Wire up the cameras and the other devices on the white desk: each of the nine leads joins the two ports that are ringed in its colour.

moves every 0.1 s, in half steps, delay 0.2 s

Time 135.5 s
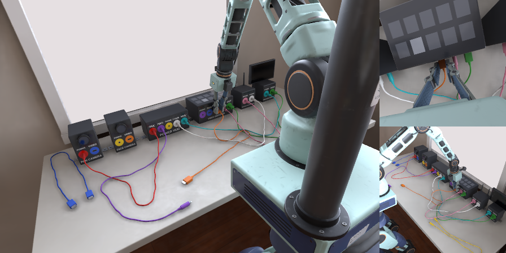C529 R524611488489597522589500545019e544477417

hold
hold
R501500498500500500510
R503500499500500500508
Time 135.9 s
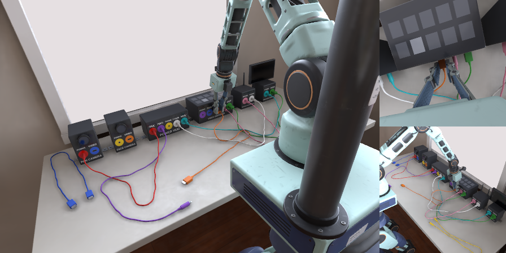C529 R524611488488597523590500544019e544477416

hold
hold
R500496500
R503486493
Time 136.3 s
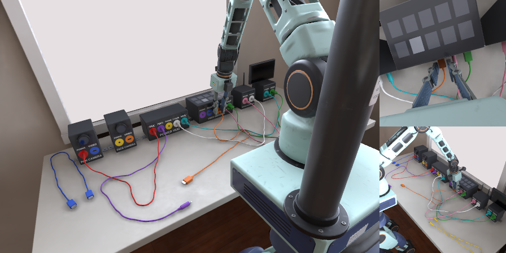C529 R525611488488597523590500544027e545477416

R506476481500498500507
R505462457500490500500
R499456432500478500500
R477470407498460499500
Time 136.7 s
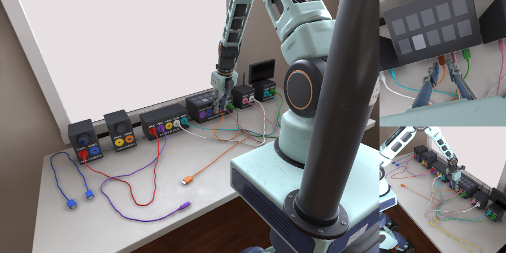C529 R525608485488597523589500546028e545474414

R456494394498444499500
R445504389498438499500
R441502388498434499500
R440500392497434501500
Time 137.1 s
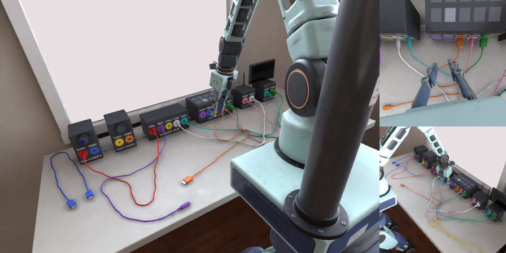C529 R519603464482597518569499573034e551465404

R437502393497434501500
R436502390497434501500
R436500390499434502500
R439502389499434502500
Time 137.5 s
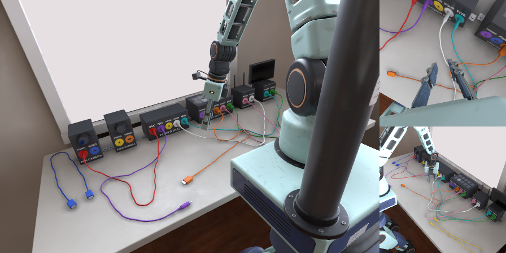C529 R505603440476597507525500597034e554461400

R442504391498436499500
R452510388498440499500
R461516388497444501500
R471518394497450501500
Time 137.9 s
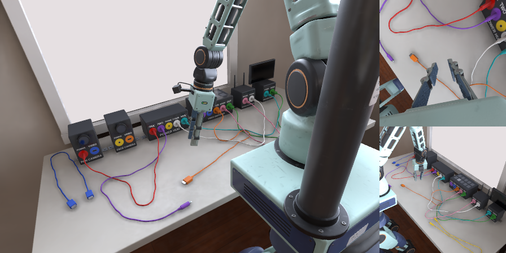C529 R492603416476597495476499597034e550460398

R479520406497458501500
R485520424499468502500
R489522443500476500500
R496520470500488500500
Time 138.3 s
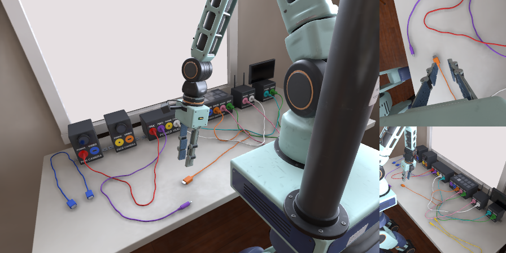C529 R486607394479597485443500582034e543462398

R499518491
R500510500
hold
R499502502
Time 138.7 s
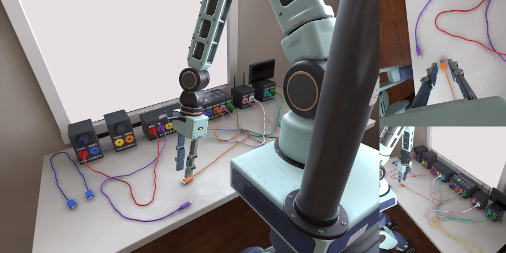C529 R486612388480597484437500578034e537464399

hold
R500500500
hold
R500500500
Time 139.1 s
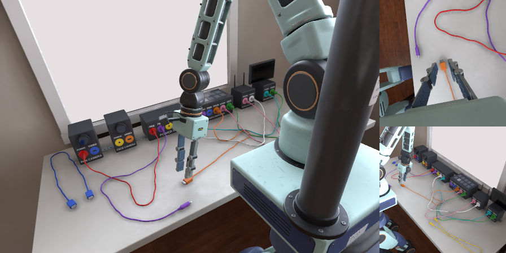C529 R485612388480597484437500578034e536464400

R505510504498498499500
R510522507498494499500
R514534508
R512538507500496500500
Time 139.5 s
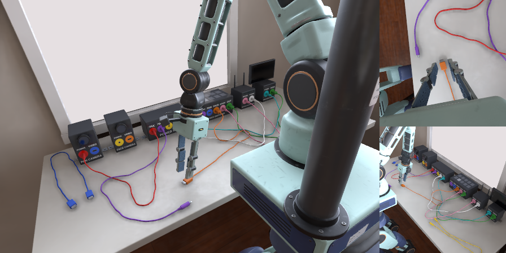C529 R486613388480597483436500577034e536465401

R507532505
R503522503
R500510500
R500506500500500500490
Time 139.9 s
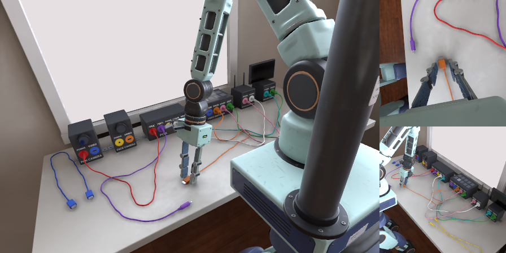C529 R488621390481596482434501575034e533471406

R500506500500500500490
R500506500500500500490
R498506499500500500472
hold
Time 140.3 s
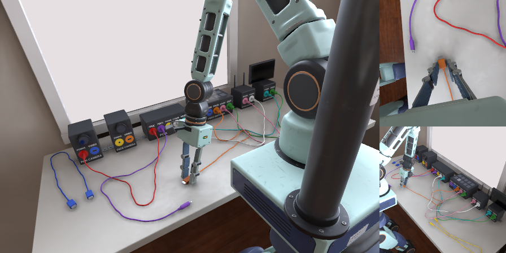C529 R488621390481597482434500575024e533471407

hold
hold
hold
hold
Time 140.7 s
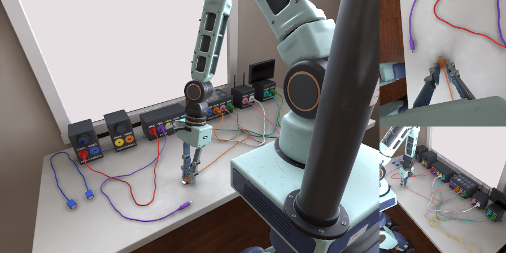C529 R488621390481597482434500575019e532471407

hold
R498490499
R497470501500502500500
R485438509500508500500
R468416519500518500500
